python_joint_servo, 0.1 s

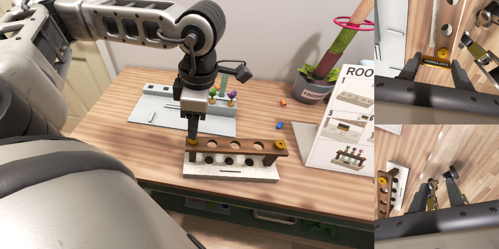R joints 117 42 -106 117 -71 83 91, 370 -140 230, 0 0 -100, -33 -94 0, 36. L joints 94 61 -89 134 -86 93 14, 316 208 181, 0 2 -100, -86 -52 -1, 59. Torso joints 412. Base. Head 40 49. Camera 100 50 482, 50 42 -76, 64 -77 0
right.servo_j([2.040, 0.729, -1.855, 2.048, -1.244, 1.449, 1.591])
right.gripper.move(0.036)
left.servo_j([1.637, 1.067, -1.546, 2.334, -1.498, 1.622, 0.242])
left.gripper.move(0.059)
torso.move(0.412)
base.move(0.000, 0.000, 0.000)
head.move(0.697, 0.856)

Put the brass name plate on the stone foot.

right.servo_j([2.039, 0.730, -1.855, 2.049, -1.245, 1.448, 1.590])
left.servo_j([1.643, 0.849, -1.529, 2.385, -1.471, 1.607, 0.190])
left.gripper.move(0.057)
